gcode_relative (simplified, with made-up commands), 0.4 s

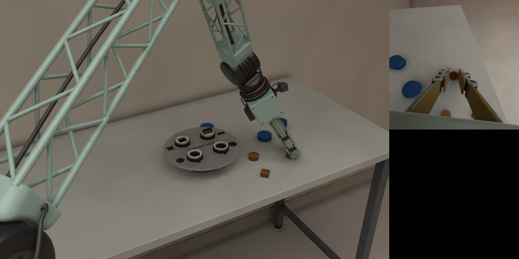R 878 -438 36, 13 -48 -87, -97 -25 0, 29. Base. Camera -280 -337 787, 85 15 -51, 15 -99 -4

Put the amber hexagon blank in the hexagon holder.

G91 G1 X-2.3 Y12.1 Z35.0 A-0.5 B-1.1 C0.5 S26.3
